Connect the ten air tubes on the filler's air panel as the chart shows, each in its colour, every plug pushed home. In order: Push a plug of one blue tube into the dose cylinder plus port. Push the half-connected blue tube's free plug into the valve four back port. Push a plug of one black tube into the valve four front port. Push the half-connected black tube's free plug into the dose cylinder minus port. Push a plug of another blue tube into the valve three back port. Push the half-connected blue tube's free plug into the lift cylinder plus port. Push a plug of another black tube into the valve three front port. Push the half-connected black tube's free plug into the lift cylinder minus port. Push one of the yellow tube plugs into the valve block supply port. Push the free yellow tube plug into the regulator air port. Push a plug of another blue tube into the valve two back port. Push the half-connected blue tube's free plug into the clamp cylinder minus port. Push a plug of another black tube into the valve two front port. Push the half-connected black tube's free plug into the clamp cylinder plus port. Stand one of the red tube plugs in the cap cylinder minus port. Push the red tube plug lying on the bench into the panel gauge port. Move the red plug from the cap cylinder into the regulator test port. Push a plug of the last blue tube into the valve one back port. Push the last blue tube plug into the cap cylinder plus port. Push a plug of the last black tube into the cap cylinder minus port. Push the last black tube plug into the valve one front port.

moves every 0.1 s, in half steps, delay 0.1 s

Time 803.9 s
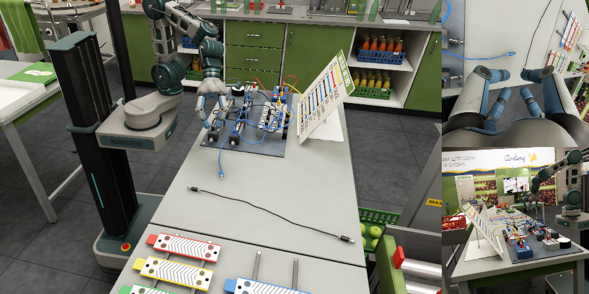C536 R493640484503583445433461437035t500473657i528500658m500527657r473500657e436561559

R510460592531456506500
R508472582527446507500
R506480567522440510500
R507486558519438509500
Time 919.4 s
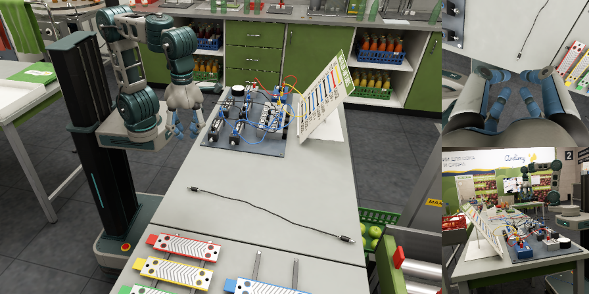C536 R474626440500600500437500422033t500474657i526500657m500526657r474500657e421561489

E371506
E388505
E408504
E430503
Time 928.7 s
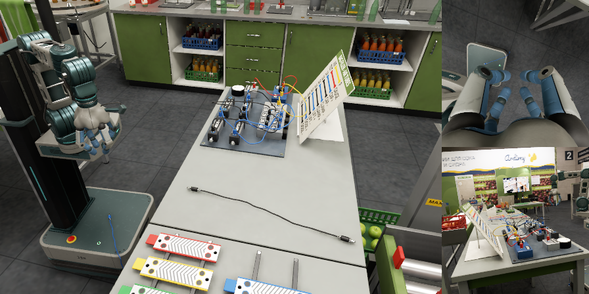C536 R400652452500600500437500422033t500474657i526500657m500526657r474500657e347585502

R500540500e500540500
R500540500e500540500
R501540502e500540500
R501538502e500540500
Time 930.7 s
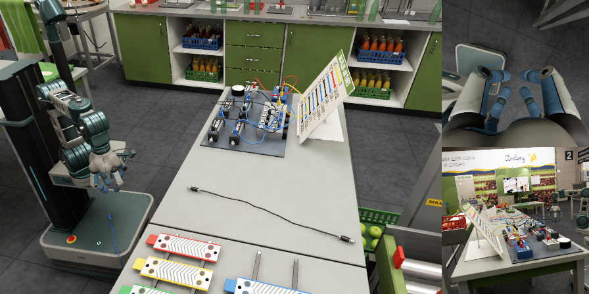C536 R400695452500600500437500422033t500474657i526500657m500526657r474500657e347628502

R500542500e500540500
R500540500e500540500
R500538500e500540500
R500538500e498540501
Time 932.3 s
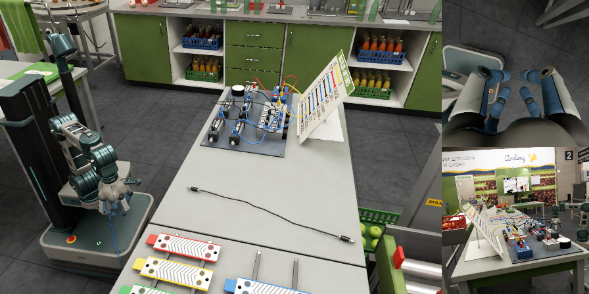C536 R400725452500600500437500422033t500474657i526500657m500526657r474500657e347661502

hold
hold
hold
hold
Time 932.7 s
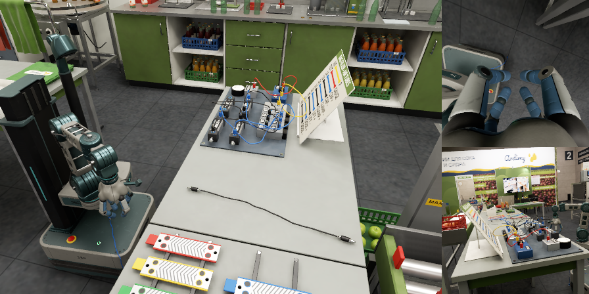C536 R400726452500600500437500422033t500474657i526500657m500526657r474500657e347661502

hold
hold
hold
hold
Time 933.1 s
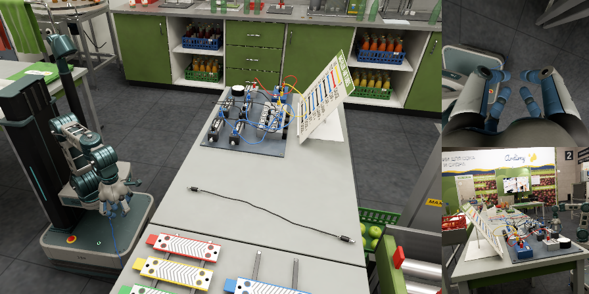C536 R400726452500600500437500422033t500474657i526500657m500526657r474500657e347661502

R498506501
R492540506500496500500
R484576509500490500500
R480592509500488500500
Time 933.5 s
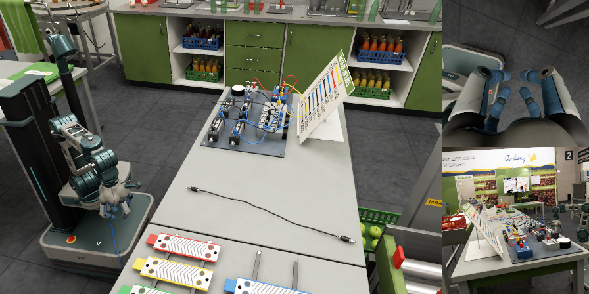C536 R398734453500600500440500420033t500474657i526500657m500526657r474500657e346661502

R480592509500488500500
R480592509499488498500
R480592509499488498500
R479592512500488500500
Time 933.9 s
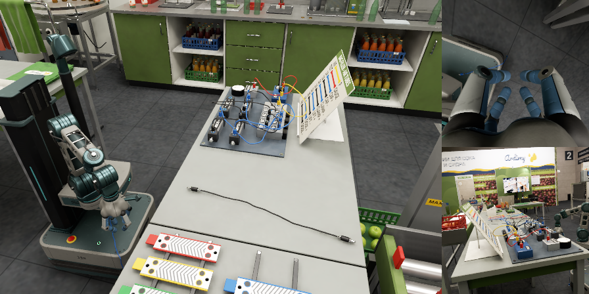C536 R394755455500600500447500415033t500474657i526500657m500526657r474500657e346661501

R479592512500488500500e511498470
R480592509499488498500e511498456
R479592508499488498500e514502446
R480592509499488498500e523508442
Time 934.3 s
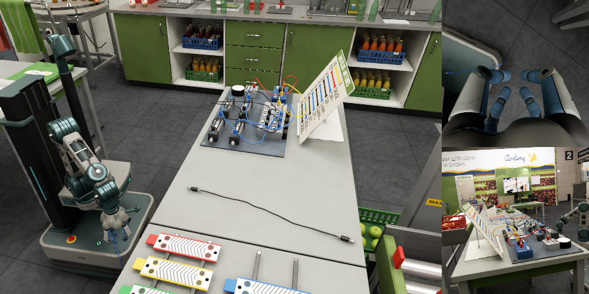C536 R389775457499600500455500411033t500474657i526500657m500526657r474500657e350661492

R480592509500488497500e532516441
R481592511500488497500e536526440
R481592511499488498500e538536446
R480586514499490498500e538542456
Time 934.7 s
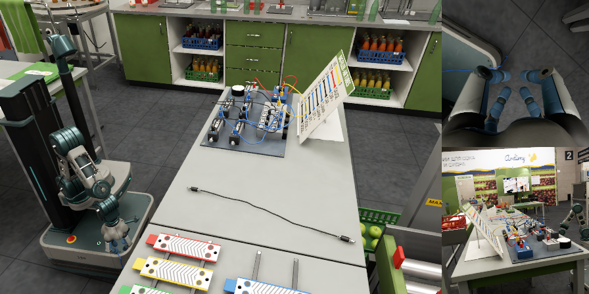C536 R385795459499600500463500407033t500474657i526500657m500526657r474500657e358666479

R480578517499492498500e533544467
R480574517499492498500e526550474
R481568518500494500500e523550481
R489542512
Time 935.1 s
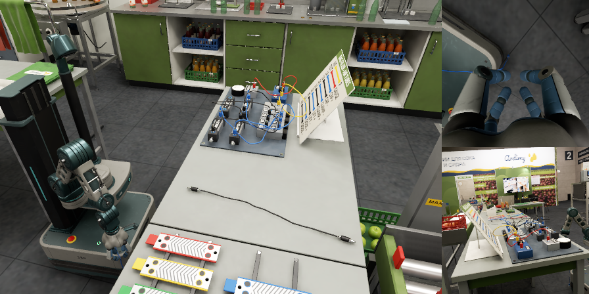C536 R381812463499600500469500405033t500474657i526500657m500526657r474500657e365677473

R496514505
hold
hold
hold
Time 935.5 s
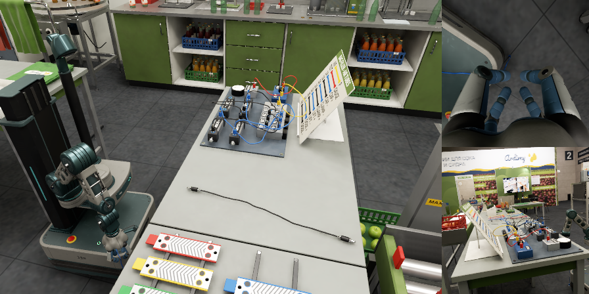C536 R380813464500600500469500405033t500474657i526500657m500526657r474500657e366678473

hold
hold
hold
hold
hold
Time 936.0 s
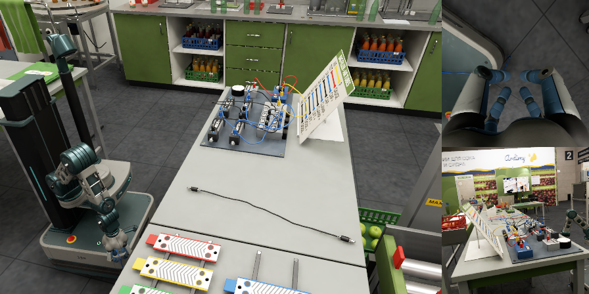C536 R380813464500600500469500405033t500474657i526500657m500526657r474500657e366678473

R500502500
Re510500493
Re513496491
Re516496489
Re518496487
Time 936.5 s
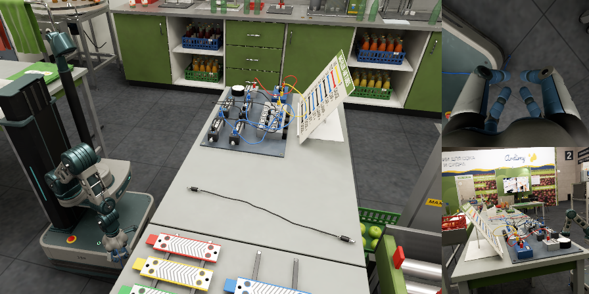C536 R380813464499600500469500405033t500474657i526500657m500526657r474500657e368678471

hold
Re522496482
Re527496479
R502500499e528496480
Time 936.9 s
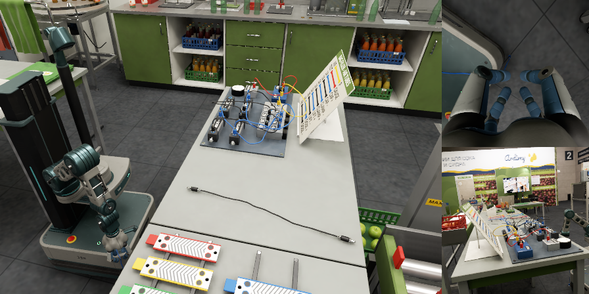C536 R380813464500600500469500405033t500474657i526500657m500526657r474500657e373676468

Re523500484
Re520500486
Re520500486
Re519498485
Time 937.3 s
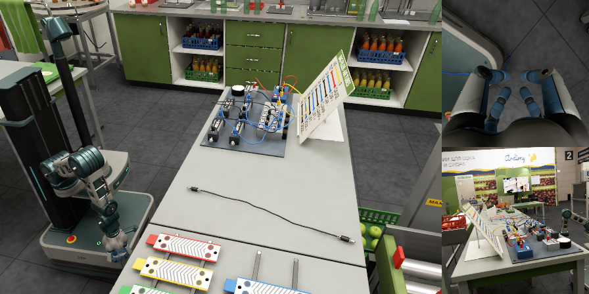C536 R380814463499600500469500405033t500474657i526500657m500526657r474500657e378676465

Re517498486
Re516498489
hold
Re503498498
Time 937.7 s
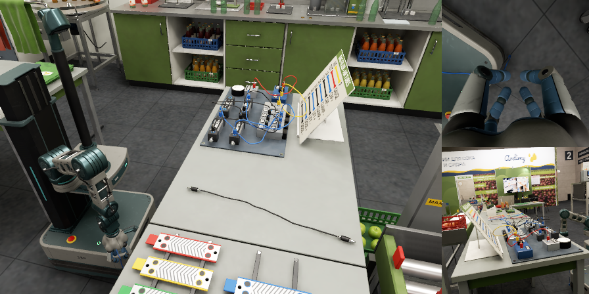C536 R380814464500600500469500405033t500474657i526500657m500526657r474500657e381676463

hold
hold
hold
hold
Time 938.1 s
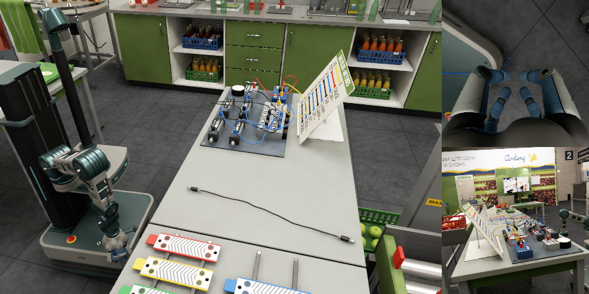C536 R380814463500600500469500405033t500474657i526500657m500526657r474500657e381676463

hold
hold
hold
Re502498499
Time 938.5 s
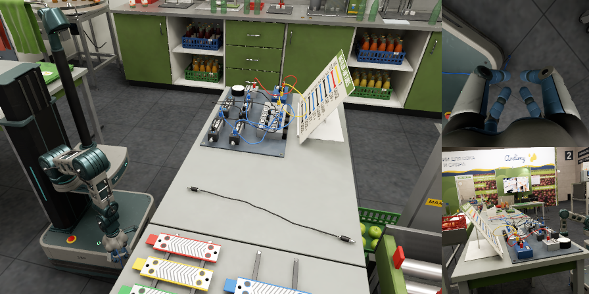C536 R380814463500600500469500405033t500474657i526500657m500526657r474500657e381676463

hold
hold
hold
hold
hold
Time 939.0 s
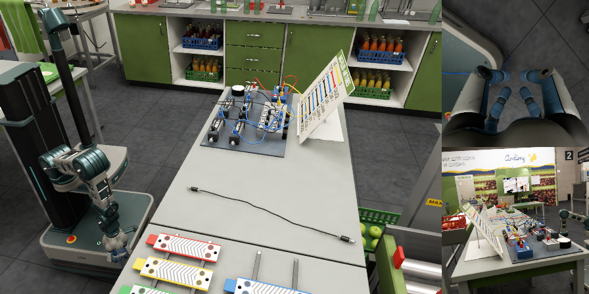C536 R380814463500600500469500405033t500474657i526500657m500526657r474500657e382676463

hold
hold
hold
hold
hold
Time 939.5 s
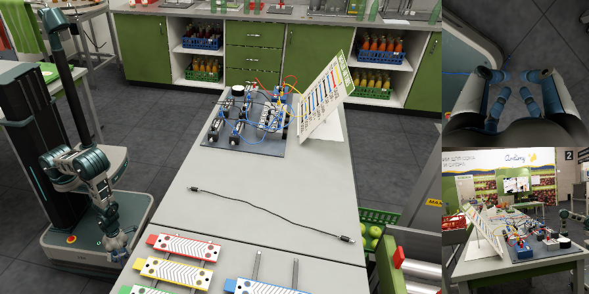C536 R380814463500600500469500405033t500474657i526500657m500526657r474500657e382676463

hold
hold
hold
hold
hold
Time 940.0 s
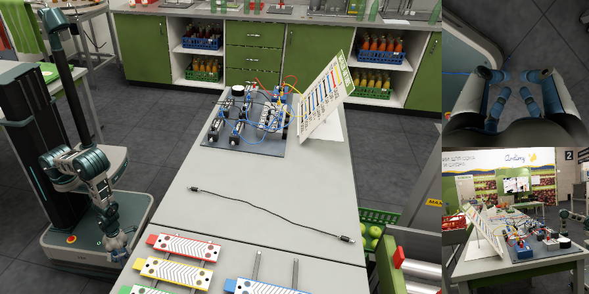C536 R380814463500600500469500405033t500474657i526500657m500526657r474500657e382676463

R489498522512500506500t500499500i501500500m500501500r499500500
R478496545525500512500
R474496553529500514500
R473496553529500514500
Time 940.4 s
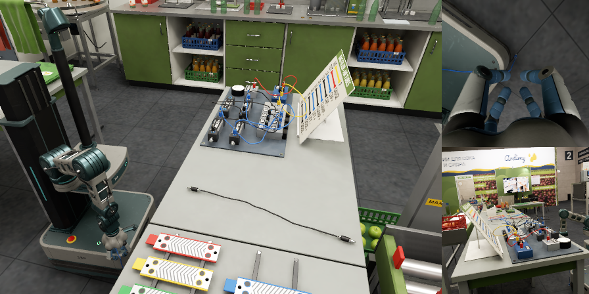C536 R377813470494599511469509405035t500473657i527500657m500527657r473500657e381676460

R475498554530500515500
R475498554532500514500
R475496554532500514500
R473498553529500514500
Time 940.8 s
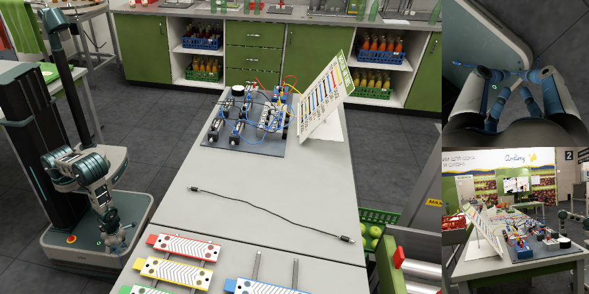C536 R371812482483593533467526409035t500473657i527500657m500527657r473500657e382680456

R471502560526500513500
R467506567525500512500
R466510570524500510500
R465510569522500511500
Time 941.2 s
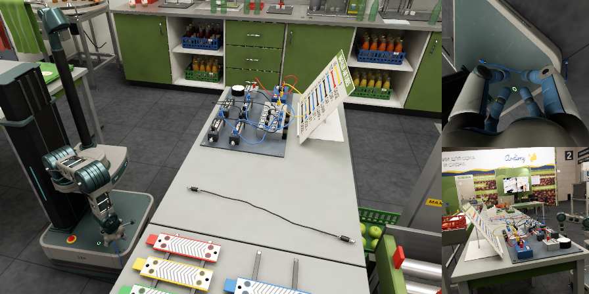C536 R364813496475583549464539415035t500473657i527500657m500527657r473500657e385689454

R467510567522500511500
R468510569522500511500
R466510570522500511500
R465508569522500511500
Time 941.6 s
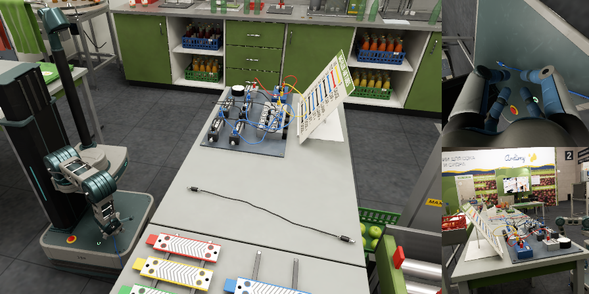C536 R356815511468571562460549423035t500473657i527500657m500527657r473500657e389701454

R465508569522500511500e499562516
R469510563521500509500e494560519
R480506541513500505500
hold
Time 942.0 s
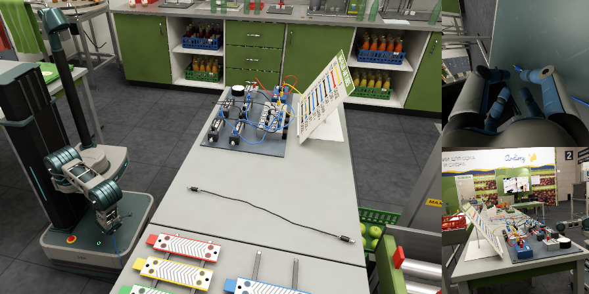C536 R349816525462558572456558431035t500473657i527500657m500527657r473500657e389713458

R500500500500502500500
hold
hold
hold
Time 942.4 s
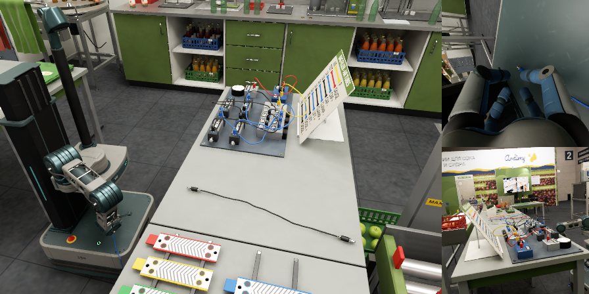C536 R349816526463557573455558432035t500473657i527500657m500527657r473500657e389713457

R495504511495504496500i499500500m500499500r501500500
R488510521489510495500t500504499i493500498m500493498r506500498
R484510526487512495500t500503500i498500500m500497500r503500500
R486510525484514494500t500505498i493500497m500493497r507500497
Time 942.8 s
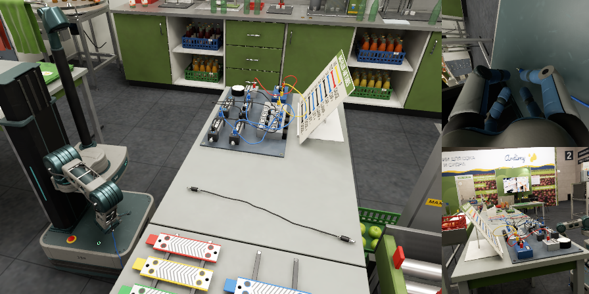C536 R347818529467562572454555431031t500475657i524500657m500524657r476500656e388714459

R486510525484512494500t500499501i501500501m500501501r498500501
R484512523487512495500t500504499i493500498m500493498r506500498
R487518524492508496500t500498501i503500501m500503501r496500501
R491522521t500503498i496500498m500495498r505500498
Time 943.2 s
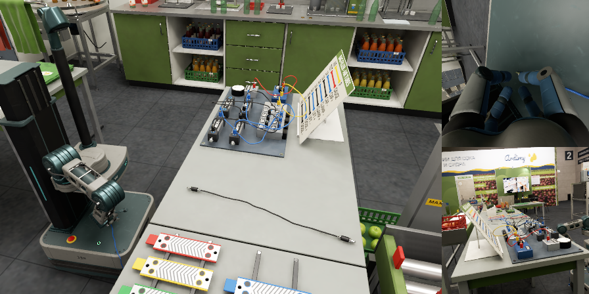C536 R344821534476570567449550430024t500477657i520500656m500520656r479500656e389718463

R495514513t500498501i504500502m500504502r497500502
Rr498500502
R500500500
Rr498500501
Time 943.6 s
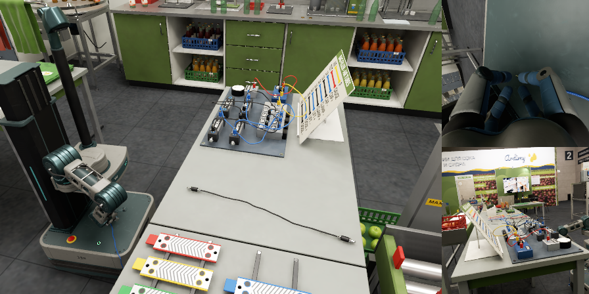C536 R343823536477571567449550430028t500476657i523500657m500522657r477500657e390721464

hold
Ri501500500m500501500
R500502500
R500508500
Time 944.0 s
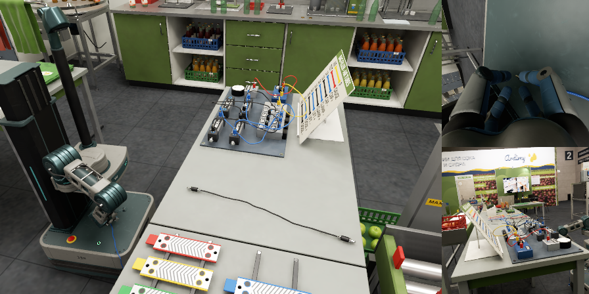C536 R343823536477570567450550430029t500476658i524500658m500524658r476500658e390721464

R500512500
R500514500
R500512500
hold
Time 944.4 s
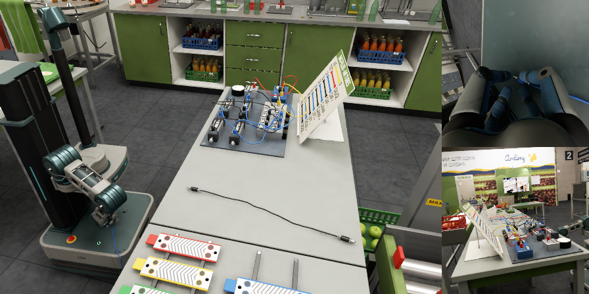C536 R343826536477570567450550430030t500476657i524500657m500524658r476500658e389723464

hold
hold
R499500506
R499500508t500505500i495500500m500495500r505500500
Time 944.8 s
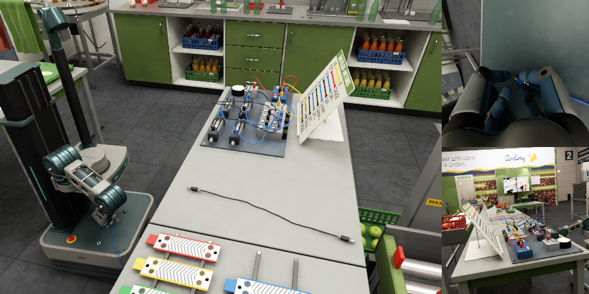C536 R343826536477570567450550430030t500476657i524500658m500524658r476500658e389723465

R497500507
Rt500505500i495500500m500495500r505500500
Rt500502499i496500499m500496499r504500499
Rt500505497i492500496m500491496r508500496
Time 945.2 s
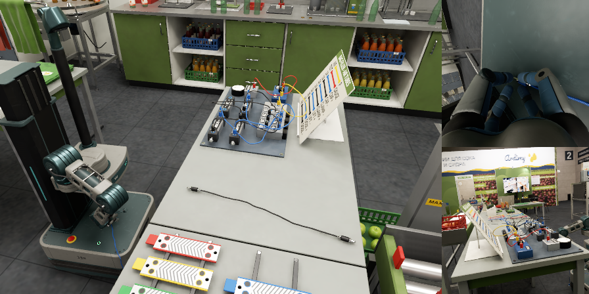C536 R343826537477570567450550430019t500481657i519500657m500519658r481500657e390724466

Rt500502499i497500499m500497499r503500499
Rt500504498i494500497m500494497r506500497
Rt500506498i492500496m500492496r508500496
Ri490500495m500490495r510500495
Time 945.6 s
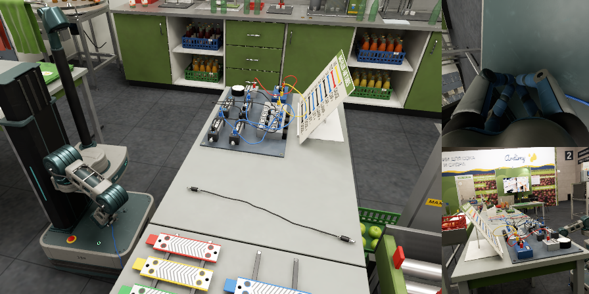C536 R343826537477570567450550430009t500486655i514500655m500513655r488500654e390724466

Ri492500496
Rt500501500i498500499m500497499r502500499
Rt500494503i507500504m500506503r493500504
Rt500497502i503500502m500502502r497500502
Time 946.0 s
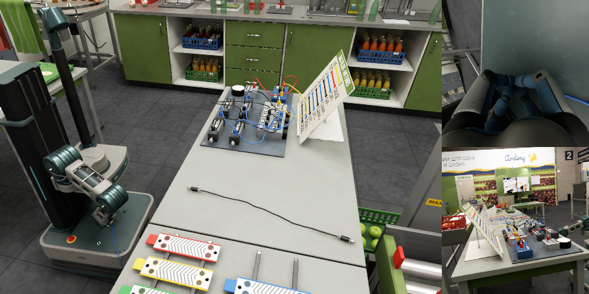C536 R343826537477570567450550430007t500487655i512500654m500512655r488500654e390724466

Rm500501501
Rt500499501i503500502m500505503r497500502
Rm500506503
R500504500m500507503
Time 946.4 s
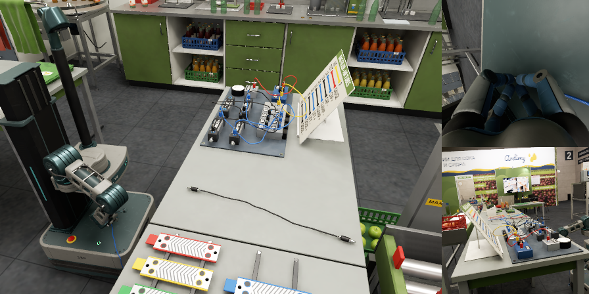C536 R343826537477570567449550430010t500483657i516500657m500513656r484500657e390724466

R500506500m500508503
Rm500506503
R500502500
hold
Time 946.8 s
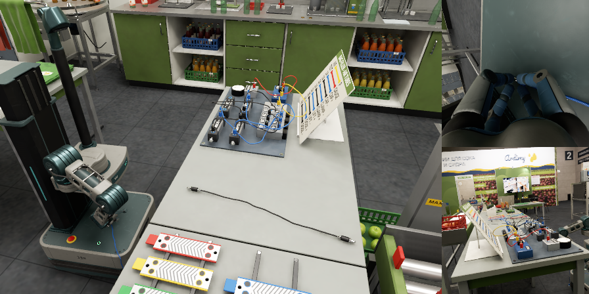C536 R343827537477570567450550430017t500483657i516500657m500519659r483500658e390724466

hold
Rm500499500
Rm500499499
hold
Rm500499499
Rm500498499
R502500496
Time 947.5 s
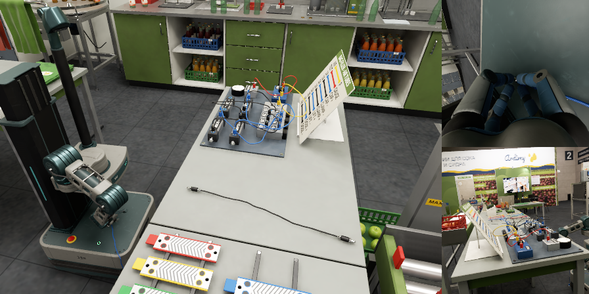C536 R343827537477570567450550430017t500483657i517500657m500519658r483500658e390724466

R503500493i502500500
R504500488m500498499
R506500484m500497499
R511502480i501500501
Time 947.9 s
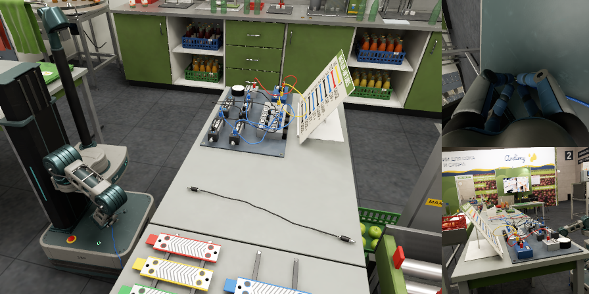C536 R343827535477570567450550430016t500483657i517500657m500518658r483500658e388723463

R511502478
R510500476
R512500475
R510502473i499500500
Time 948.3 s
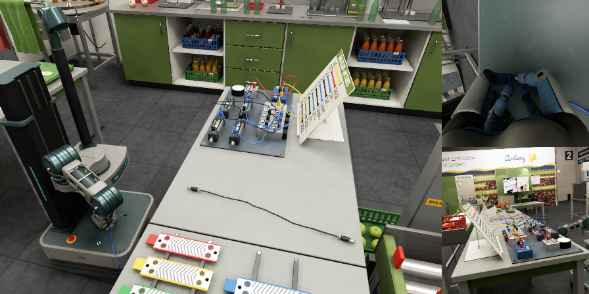C536 R345827531477570567449550430014t500483657i519500658m500516657r483500658e385720459

R510502473i498500499
R512500475m500501500
R512500475i497500499
R509500479i497500499
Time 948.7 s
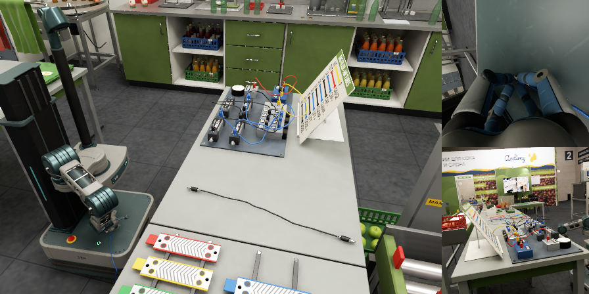C536 R348827525477570567450550430013t500483657i519500658m500516657r483500658e383717455

R507502483i497500499m500502501
R505502487
R505500489e491494501
Ri498500499
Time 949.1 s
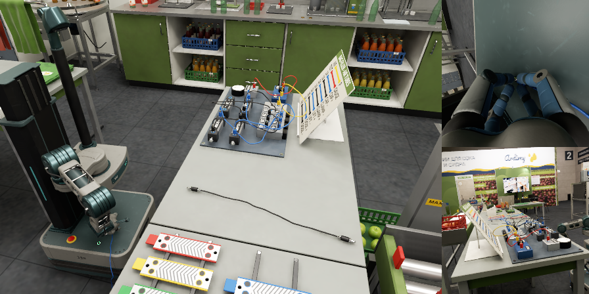C536 R349827521477570567449550430014t500483657i517500658m500517657r483500658e381716454

hold
hold
R500502500
Ri499500499
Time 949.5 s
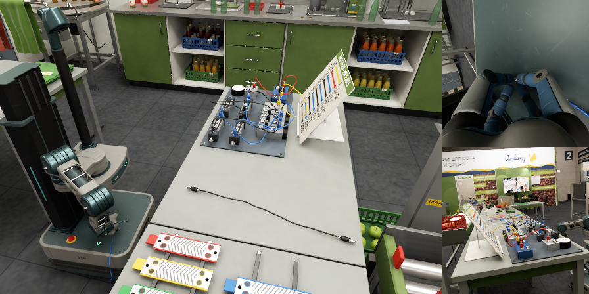C536 R350827521477570567449550430015t500483657i516500657m500517657r483500658e381715454

R500496500
R500486500
R500478500t500490500i510500500m500511500r490500500
R500478497m500510500
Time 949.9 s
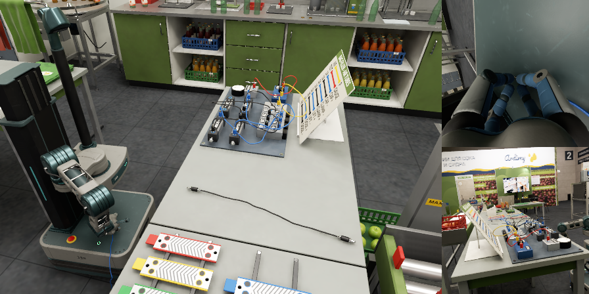C536 R350825521477571567450550430016t500483657i516500657m500518658r483500658e382713454

R506474488499498498500t500492500i509500501m500508500
R516462467496496498500m500502500
R525452448494494499500r499500500
R529448441494494499500
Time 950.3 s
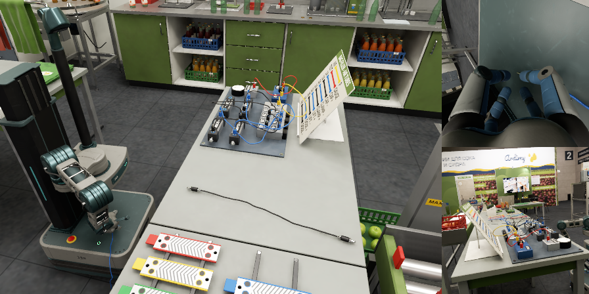C536 R352818516477572565451549428034t500474657i525500657m500526658r474500658e382702452

R530454438490492497500
R531468437483492493500
R536482436476494490500e498432521
R537486435472494488500
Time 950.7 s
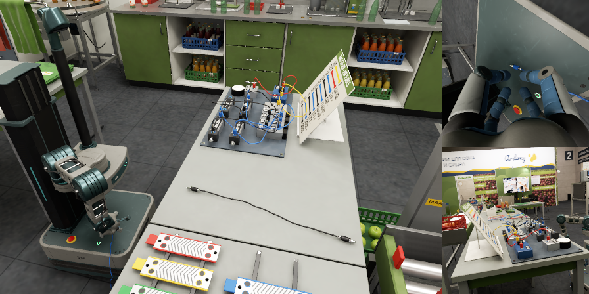C536 R359810502477580556457543421034t500474657i526500657m500526658r474500658e381686453

R536488433469494487500
R535488434470494489500
R537488435472494488500
R537488435471494486500
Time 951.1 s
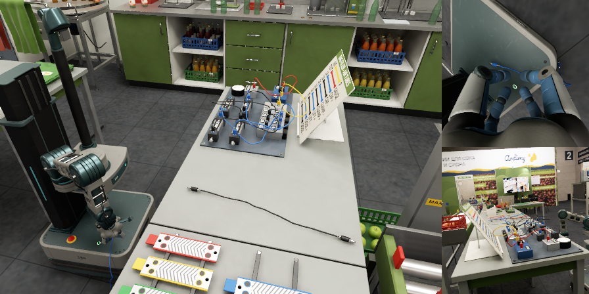C536 R367807487483592537464529411034t500474657i526500657m500526658r474500658e380675458

R538492432471494486500
R540500428469496487500e495480521
R544508423468500486500
R545510422467500484500
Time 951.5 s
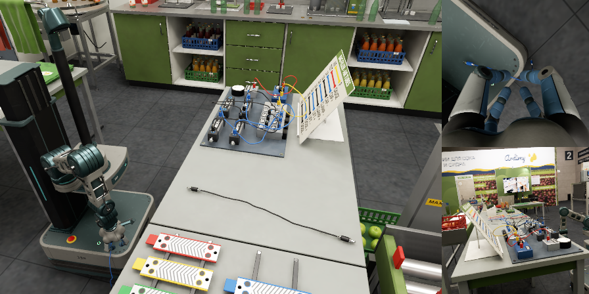C536 R376807472492599515469512406034t500474657i526500657m500526658r474500658e379670462

R539510434474500487500
R522504465485500493500
R508502490
R500500500
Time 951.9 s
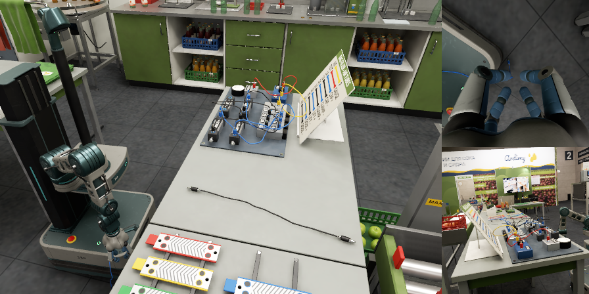C536 R383808460500600501470501405034t500474657i526500657m500526658r474500658e380671462

hold
hold
R480506489
R462510480
